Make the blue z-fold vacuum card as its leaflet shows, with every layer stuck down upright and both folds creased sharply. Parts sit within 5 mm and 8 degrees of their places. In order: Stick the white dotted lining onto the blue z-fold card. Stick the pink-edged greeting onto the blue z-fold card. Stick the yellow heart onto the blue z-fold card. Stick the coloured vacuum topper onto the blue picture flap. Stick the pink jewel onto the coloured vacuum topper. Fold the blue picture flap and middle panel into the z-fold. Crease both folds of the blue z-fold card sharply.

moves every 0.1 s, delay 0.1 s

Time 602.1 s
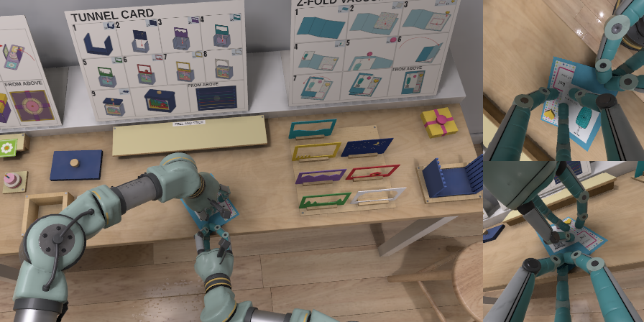C567 R479762313482542589568571481000t500495646i507503646m491503647e552709242 L482762332525597507480512403019t500518647i515491647m485491647e421675283

hold
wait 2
Lt500504501
hold
hold
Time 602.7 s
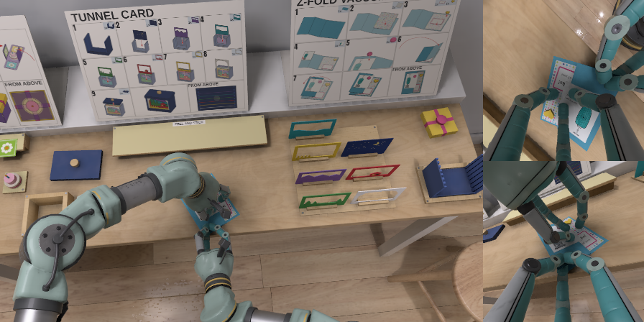C567 R479762313482542589568571481000t500495646i507503646m491503647e552709242 L482762332525597507480512403019t500518647i515491647m485491647e421675283

hold
R500498500t500511494i485492491m517491489
R501497500t500504498i495497497m506497497
Rt500499500i501500500m499501500
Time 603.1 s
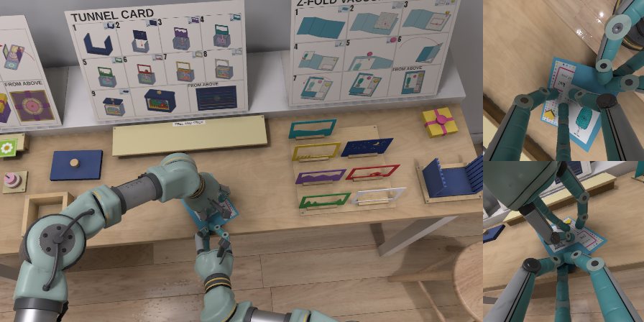C567 R479762313481542589568571481000t500495646i507503646m491503647e552709242 L482762332525597507480512403019t500517646i515491647m485491647e421675283

R502497501t500498500i502501500m498501500 Lt500505503
R502497501t500497500i503501500m498502500
R501496501t500496499i503501499m497502499
Rt500494500i503502500m497503499
